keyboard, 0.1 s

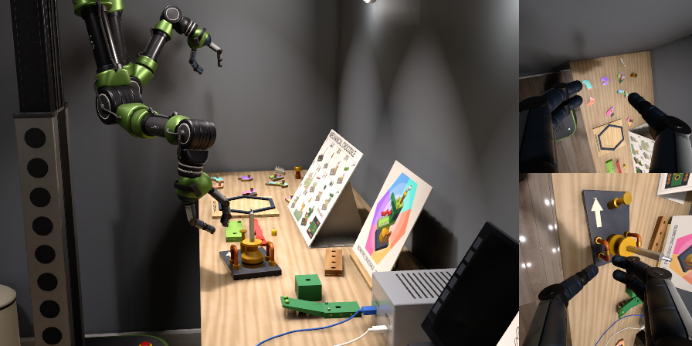R -112 515 1662, 46 88 14, 85 -48 21, 19, tips 0 -19 146, 12 17 146, -12 17 146. L -194 205 2698, 31 91 26, 95 -27 -18, 63, tips 0 41 145, 12 -40 146, -12 -40 146. Base. Camera 650, 0 23 97, 100 1 0

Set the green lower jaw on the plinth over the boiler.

-
